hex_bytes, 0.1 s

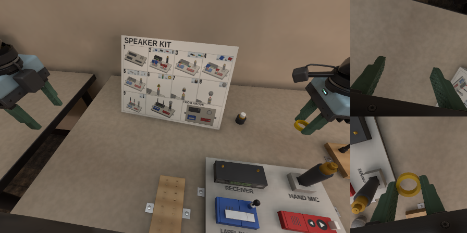R 344 311 248, 0 100 1, 15 -1 99, 34. L -319 269 251, 0 100 0, 13 0 99, 69. Base. Camera 481, 0 75 66, 100 0 0

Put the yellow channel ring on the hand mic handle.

79E6E77C8800800800FFF8008008008008008005EF800800800
